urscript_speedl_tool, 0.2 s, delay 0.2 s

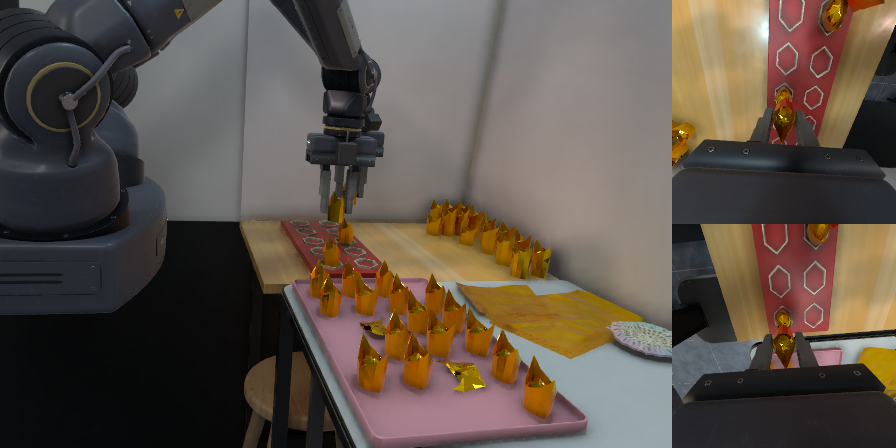R 17 208 991, 0 100 0, 97 0 24, 31. L 43 209 1145, 0 100 0, -97 0 -25, 32. Base. Camera 322, 2 24 97, 100 -8 0

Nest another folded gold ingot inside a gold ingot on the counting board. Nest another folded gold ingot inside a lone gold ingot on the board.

speedl(in_tool([0.000, 0.000, 0.000, 0.00, 0.00, 0.00]), a=5) # right
rq_move(184) # right
speedl(in_tool([0.000, 0.000, 0.000, 0.00, 0.00, 0.00]), a=5) # left
rq_move(182) # left
set_base([0.000, 0.000, 0.00])
